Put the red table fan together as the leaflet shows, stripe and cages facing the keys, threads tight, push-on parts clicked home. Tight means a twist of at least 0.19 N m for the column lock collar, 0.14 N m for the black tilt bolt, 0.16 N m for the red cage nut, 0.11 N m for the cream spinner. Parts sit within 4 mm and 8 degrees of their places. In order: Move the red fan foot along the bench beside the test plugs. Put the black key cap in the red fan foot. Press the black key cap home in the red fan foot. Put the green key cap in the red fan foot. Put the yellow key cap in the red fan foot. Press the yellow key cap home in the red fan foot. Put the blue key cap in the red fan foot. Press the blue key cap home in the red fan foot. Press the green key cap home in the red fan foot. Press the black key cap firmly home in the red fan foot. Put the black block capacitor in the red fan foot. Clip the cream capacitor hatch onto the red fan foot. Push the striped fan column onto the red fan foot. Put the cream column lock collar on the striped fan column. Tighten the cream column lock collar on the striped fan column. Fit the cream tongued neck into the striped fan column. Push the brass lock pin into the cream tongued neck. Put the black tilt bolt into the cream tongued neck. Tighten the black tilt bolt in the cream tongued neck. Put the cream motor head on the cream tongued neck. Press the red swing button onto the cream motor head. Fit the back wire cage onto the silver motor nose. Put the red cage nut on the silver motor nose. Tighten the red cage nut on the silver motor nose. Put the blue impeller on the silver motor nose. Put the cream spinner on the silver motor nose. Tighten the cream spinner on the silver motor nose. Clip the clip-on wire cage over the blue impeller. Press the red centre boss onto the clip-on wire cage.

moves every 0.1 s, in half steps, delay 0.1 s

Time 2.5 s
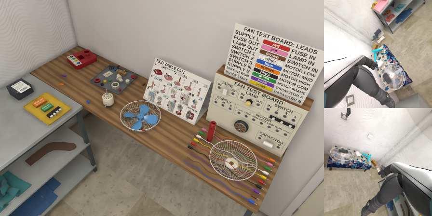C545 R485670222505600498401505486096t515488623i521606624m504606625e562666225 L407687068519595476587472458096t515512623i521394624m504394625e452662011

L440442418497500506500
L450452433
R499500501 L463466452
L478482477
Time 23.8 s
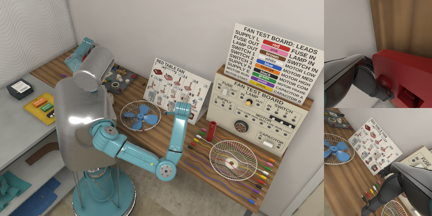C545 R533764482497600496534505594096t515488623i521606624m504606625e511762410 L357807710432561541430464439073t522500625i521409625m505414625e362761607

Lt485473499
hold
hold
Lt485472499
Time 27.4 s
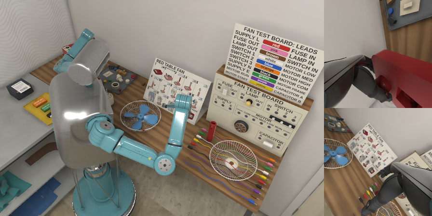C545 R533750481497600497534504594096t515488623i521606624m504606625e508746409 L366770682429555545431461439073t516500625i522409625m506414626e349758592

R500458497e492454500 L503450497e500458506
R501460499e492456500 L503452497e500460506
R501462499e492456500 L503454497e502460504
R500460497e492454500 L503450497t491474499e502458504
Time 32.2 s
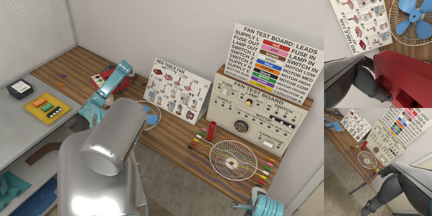C545 R584730351496600496544505590096t515488623i521606624m504606625e548724282 L448753564435555552425461447073t517500625i522409625m505414626e418744481

L576528450496496504500
L574528452494496503500
L574528452494496503500
L576530450494494503500
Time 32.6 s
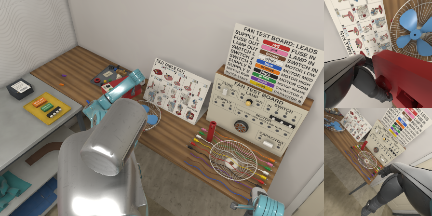C545 R584730351496600496544505590096t515488623i521606624m504606625e548724282 L464760554433556550426461445073t517500625i522409625m505414626e423745483

L576530450494494503500
L574528452494494503500e548516506
L574528452494494503500e557518503
L577528451494494503500e560516503
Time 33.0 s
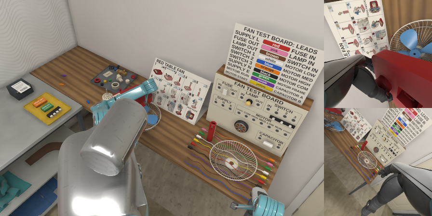C545 R584730351496600496544505590096t515488623i521606624m504606625e548724282 L480768544432557546429461442073t517500625i522409625m505414626e434749484

L577528451496492504500e565518500
L577528451496492504500e569522493
L577528451496492504500e573522486
L576530450496492504500e573522480
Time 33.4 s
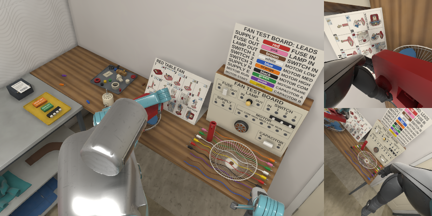C545 R584730351496600496544505590096t515488623i521606624m504606625e548724282 L497776534429557542432461438073t517500625i522409625m505414626e449753483

L576530450496492504500e575520474
L576530450496492504500e576518467
L574532452496492504500e575512466
L570534453497492506500e569508463
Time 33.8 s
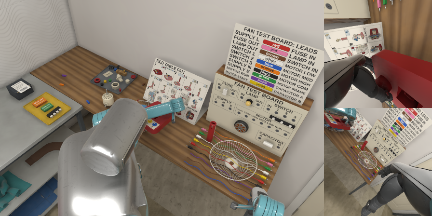C545 R584730351496600496544505590096t515488623i521606624m504606625e548724282 L513784524426556537437461433073t517500625i522409625m505414626e466757476

L559532459499492504500e561504466
L551530465497494503500
L543530471496496504500
L536532476496496504500
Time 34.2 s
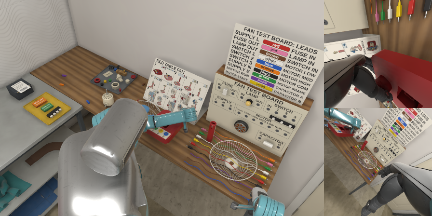C545 R584730351496600496544505590096t515488623i521606624m504606625e548724282 L525792516424555534441462429073t517500625i522409625m505414626e478758469

L525532482
L516530488
L508520491
L505508494
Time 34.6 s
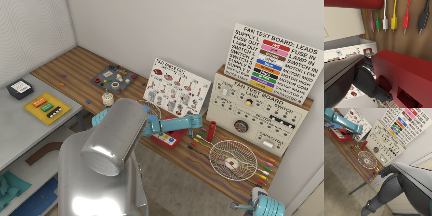C545 R584730351496600496544505590096t515488623i521606624m504606625e548724282 L529800513423555533442462428073t517500625i522409625m505414626e482758465

hold
hold
L500494497
hold
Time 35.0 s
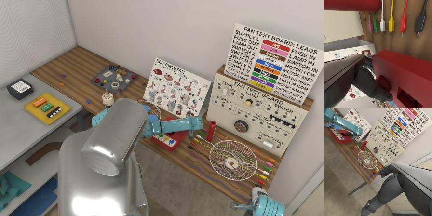C545 R584730351496600496544505590096t515488623i521606624m504606625e548724282 L530801512423555533442462428073t517500625i522409625m505414626e483758465

hold
hold
L500510500496498504500
L499528501
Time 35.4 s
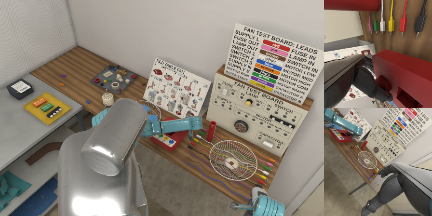C545 R584730351496600496544505590096t515488623i521606624m504606625e548724282 L530801512423555533442462428073t517500625i522409625m505414626e483758465

L500534500
L500526500
L500518500
L500512497
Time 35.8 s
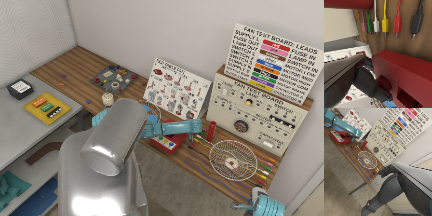C545 R584730351496600496544505590096t515488623i521606624m504606625e548724282 L529809513423554532443462427073t517500625i522409625m505414626e484759463

L500508497
L501506499
L501502499
L501500499496500502500
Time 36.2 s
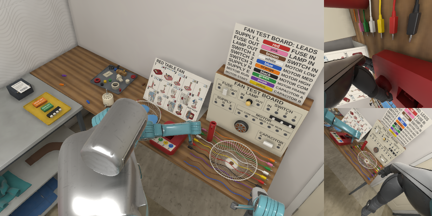C545 R584730351496600496544505590096t515488623i521606624m504606625e548724282 L529812513423554532443462427073t517500625i522409625m505414626e485759462

Lt489474499i499526498m501513498
hold
hold
L499502499499500499500t494487501i500513500m500506499
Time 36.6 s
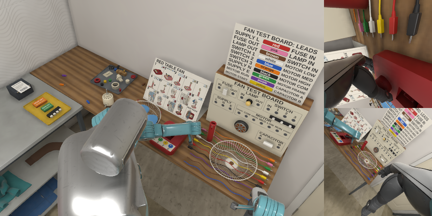C545 R584730351496600496544505590096t515488623i521606624m504606625e548724282 L530812513423555532443462427074t517501625i522410625m506414626e485759462

Lt500499500i501500500m499500500
Lt501500500i500499500m500499500
Lt501501500i500498500m500499500
Lt500501500i500498500m500498500
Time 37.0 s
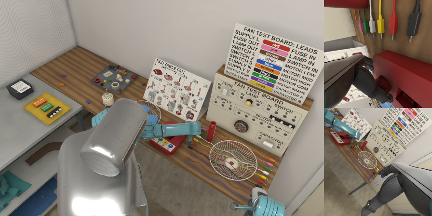C545 R584730351496600497544505590096t515488623i521606624m504606625e548724282 L529812513423555533442463427078t517503625i522408625m505413626e484759462

Lt500502500i500498500m500497500
Lt499508499i500489500m500486500
Li499491500m500486500
Lt499505499
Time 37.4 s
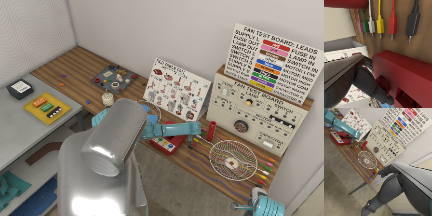C545 R584730351496600497544505590096t515488623i521606624m504606625e548724282 L529812513423555532443462427096t516510624i522397625m505400626e485759462

Lt499500500m499497499
Lt499498501
Lt499497501i500499500
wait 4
L500502503
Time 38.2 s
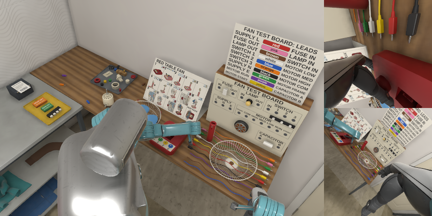C545 R584730351496600497544505590096t515488623i521606624m504606625e548724282 L529812513423555532443462427096t515509624i521398625m504398625e484759462

hold
hold
hold
L507480495t500498501
L515458489
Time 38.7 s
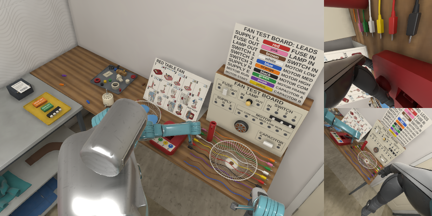C545 R584730351496600497544505590096t515488623i521606624m504606625e548724282 L529812513423555532443462427096t515510624i521398625m504398625e485759462

L521448484
L521448484t500501500
L519452485
L516458488
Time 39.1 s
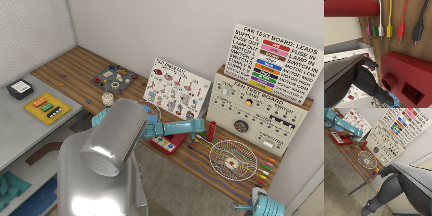C545 R584730351496600497544505590096t515488623i521606624m504606625e548724282 L534801510423556532442463427096t515509624i521398625m504398625e487757463

L508476491
hold
hold
hold
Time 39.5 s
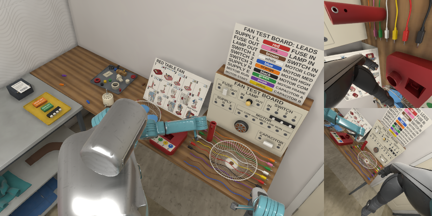C545 R584730351496600497544505590096t515488623i521606624m504606625e548724282 L535797508423555532442462427096t515509624i521398625m504398625e488757463

Lm500501500
Lt500501500i499499500m500515499
Lt500502499i496498499m500544484
Lt500503499i495497499m501551464
Lm502538454
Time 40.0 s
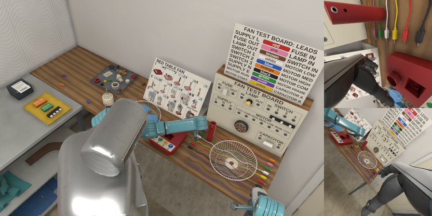C545 R584730351496600497544505590096t515488623i521606624m504606625e548724282 L535797508423555532442462427077t515511623i517397625m504441608e488756463

Li498498499m502515467
Lm501504485
Lt500501500
hold
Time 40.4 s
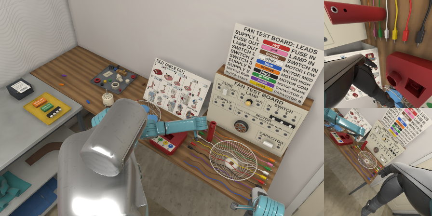C545 R584730351496600497544505590096t515488623i521606624m504606625e548724282 L535797508423555532442462427072t515512623i516395624m506456575e488756463

Lm500500499
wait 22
L480492498500502500500t500494501i500509501
L457486499500506497500t500489501i500514501
L445484498497510492500t500486501i500515501
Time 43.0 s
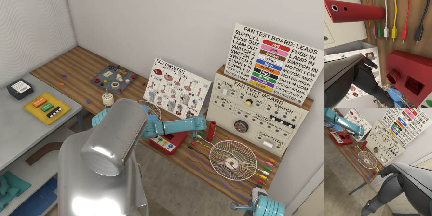C545 R584730351496600497544505590096t515488623i521606624m504606625e548724282 L531795508424556534440463429062t515508624i516404625m506456574e482759465

L442480498494514489500t500489501i500514501
L442480498493516490500i500513500
L441480500493514490500t500496499i500511500
L436480501491514489500t500492499i500511499
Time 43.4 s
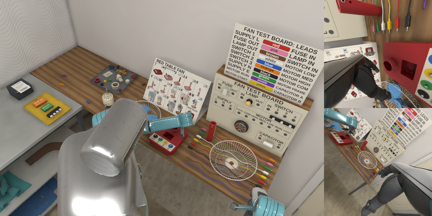C545 R584730351496600497544505590096t515488623i521606624m504606625e548724282 L519791508434564539430465438042t515496625i516421625m506456574e463763469

L432478503490514491500t500490500i500505500
L422476505488512492500t500490500i500504500
L415472506488512492500t500489500e399484516
L424474506493508493500t500499500i500503500e411482511
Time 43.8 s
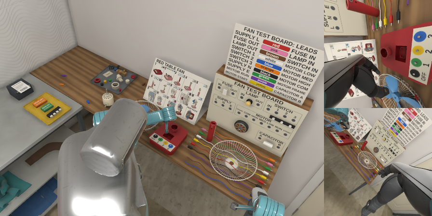C545 R584730351496600497544505590096t515488623i521606624m504606625e548724282 L503786509443572540421466449026t515484625i516427625m506456574e442762473

L441480503t501490498i501513497m500500498
L468490503t500497500i499500500m500500501
Lt500492499i500504499m500500499
L500500500t499500500i499494501m500500501
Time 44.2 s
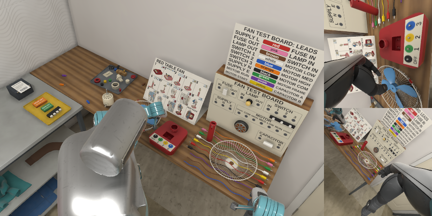C545 R584730350496600497544505590096t515488623i521606624m504606625e548724282 L495783509445573540420467450018t516477624i516432625m506456574e434760473

hold
B500501500
B499505500
B496512499
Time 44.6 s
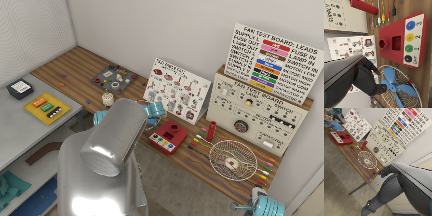C545 R584730351496600497544505590096t515488623i521606624m504606625e547724283 L495783510445573540420467450020t515478624i515429625m506456574e434760474

B494520497
B492528496
B489536495
B487543494
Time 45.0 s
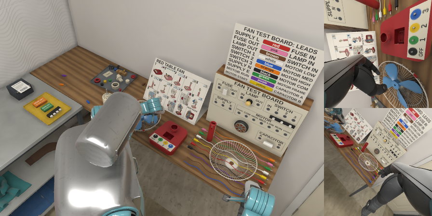C545 R577730360496600497545505589096t515488623i521606624m504606625e540724293 L490783520445573541420467451020t515478624i515429625m506456574e428760485

B486549494
B485554493
B483558492
B482561492
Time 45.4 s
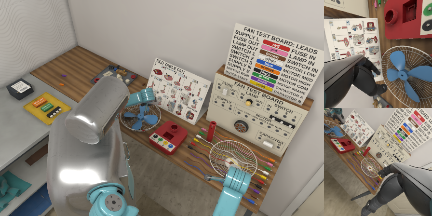C545 R564730379496600497547505588096t515488623i521606624m504606625e525724312 L480784541446573542418467453020t515478624i515429625m506456574e418760507

B482564492
B482565491
B481565491
B481564491
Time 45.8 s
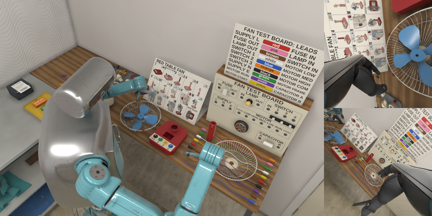C545 R549730402496600497549505587096t515488623i521606624m504606625e508724336 L469784566447573543417467455020t515478624i515429625m506456574e407760534

B482562492
B483559492
B484555493
B486550493
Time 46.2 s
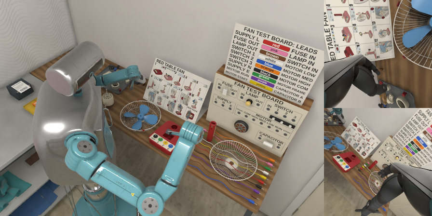C545 R535730424496600497551505586096t515488623i521606624m504606625e493724359 L460784590448573544416467457020t515478624i515429625m506456574e396760559

B488544494
B489537495
L501500499 B491530496
B493523497
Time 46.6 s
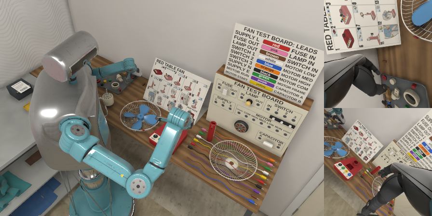C545 R527730438496600497553505585096t515488623i521606624m504606625e484724374 L454784605449573545415467458020t515478624i515429625m506456574e390760575

B496515498
B498506499
hold
hold
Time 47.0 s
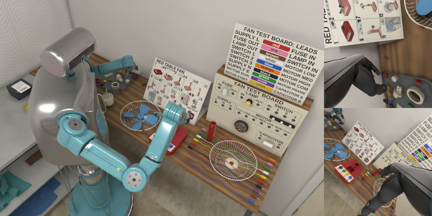C545 R525730441496600497553505585096t515488623i521606624m504606625e482724377 L453784608449573546415467459020t515478624i515429625m506456574e389760579

hold
hold
hold
hold
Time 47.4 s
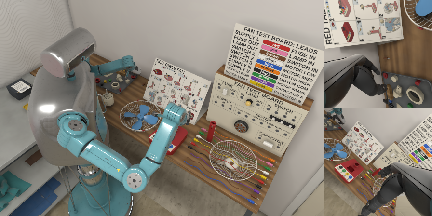C545 R525730441496600497553505585096t515488623i521606624m504606625e482724377 L453784608449573546415467459020t515478624i515429625m506456574e389760579

hold
R500508500e500508500 L500508500e500510497
R501526501e503526500 L500524500e503530494
R503542500e506542500 L500540500e502546491
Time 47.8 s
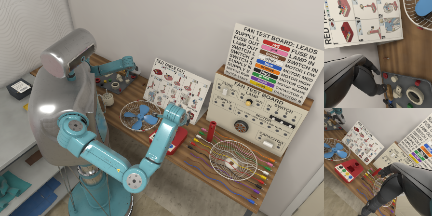C545 R525732441496600497553505585096t515488623i521606624m504606625e482727377 L453786608449573546415467459020t515478624i515429625m506456574e389763578

R503548500e506548500 L501548501e502552491
R500544500e507546498 L500544500e502550491
R497532500e507538498 L500534500e505546494
R497514500e506520500 L500516500e505530494
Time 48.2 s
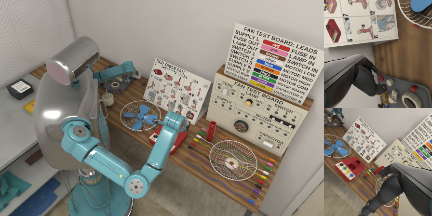C545 R525742441496600497553505585096t515488623i521606624m504606625e483737376 L453795608449573545415467459020t515478624i515429625m506456574e389773576

hold
hold
hold
hold
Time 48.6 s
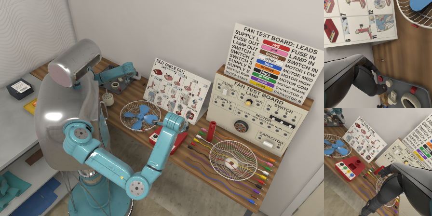C545 R525742441496600497553505585096t515488623i521606624m504606625e483737376 L453796608449573546415467459020t515478624i515429625m506456574e390775576

L469498513492504503500
L436492528483512506500
L414484543471524505500
L404482551459534500500e423476492
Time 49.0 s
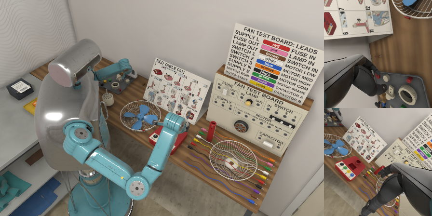C545 R525742441496600497553505585096t515488623i521606624m504606625e483737376 L441794613451577541413460471020t515478624i515429625m506456574e379771576

L390492543461542489500e411486461
L377506528468544476500e405494432
L369520513477546468500e408496410
L370532503487546464500e422496404
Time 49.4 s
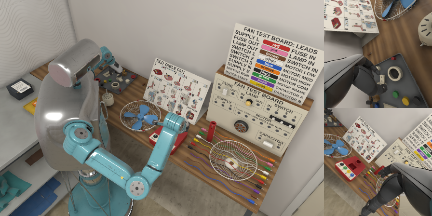C545 R525742441496600497553505585096t515488623i521606624m504606625e483737376 L417796619476592532405471511020t515478624i515429625m506456574e360769563

L382542498496544463500e444498413
L401548496501540463500
L436544498504530472500
L466536501503518481500
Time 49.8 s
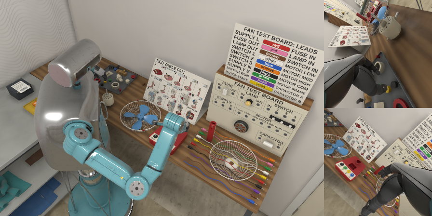C545 R525742441496600497553505585096t515488623i521606624m504606625e483737376 L397805619510594534408496538020t515478624i515429625m506456574e352769549

L487524502502510491500
L496514502500506497500
L499506501
hold
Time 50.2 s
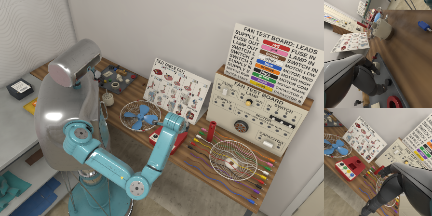C545 R525742441496600497553505585096t515488623i521606624m504606625e484737376 L396808619516593534410500543020t515478624i515429625m506456574e352769549

hold
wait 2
L500500497
hold
hold
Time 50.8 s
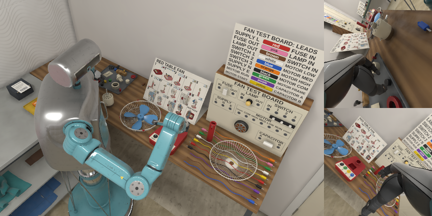C545 R525742441496600497553505585096t515488623i521606624m504606625e484737376 L396808619516593534410500543020t515478624i515429625m506456574e352769549

hold
L505520507
L508538512
L508542515
L508534512
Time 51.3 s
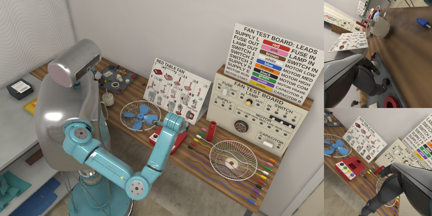C545 R525742441496600497553505585096t515488623i521606624m504606625e484737376 L396814621516593533410500543020t515478624i515429625m506456574e354771550

L505518507
L500506503
hold
hold
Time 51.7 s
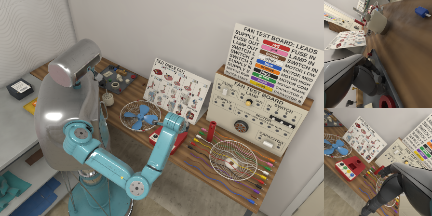C545 R525742441496600497553505585096t515488623i521606624m504606625e484737376 L397817622516593533410500543020t515478624i515429625m506456574e355771551

Lt500498500i500502500
Lt500496500i500504500
hold
Lt500497500i500504500
Lt500497500i500504500
Li500504500
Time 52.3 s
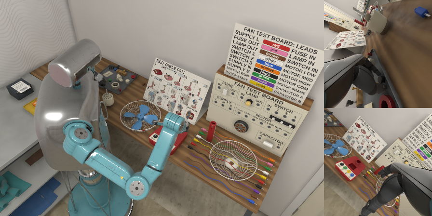C545 R525742441496600497553505585096t515488623i521606624m504606625e484737376 L397817622516593533410500543014t515474624i515433625m506456574e355771551

Lt500497500i500504500
Lt500497500i500504500
Lt500497500i500504500
Lt500499500i500502499
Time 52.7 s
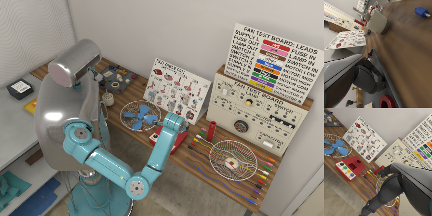C545 R525742441496600497553505585096t515488623i521606624m504606625e484737376 L397817622516593533410500543009t515471624i515437626m506456574e355771551

Lt500494499i501506498m500500498
Lt501490497i502510497m500500497
Lt501489497m500500497
Lt501489497i501511497m500500497
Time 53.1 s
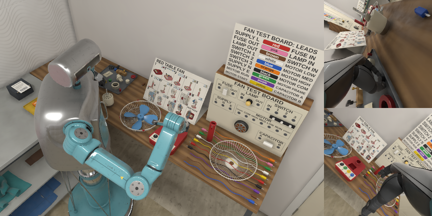C545 R525742441496600497553505585096t515488623i521606624m504606625e484737376 L397817622516593533410500543008t515470624i516438625m506456572e355771551

Lm500500497
Lm500500497
Lm500500497
R499504504 L500496500
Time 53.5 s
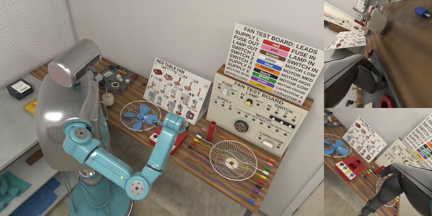C545 R525742441496600497553505585096t515488623i521606624m504606625e484737376 L397817622516593533410500543008t515470624i515439625m507456568e355771551

R497526527503498500500 L501472499m500500497
R494552551507494501500 L504446498500502503500
R492572571516486506500 L517444494498504511500m500500497
R492582580527478509500 L533452487497508519500
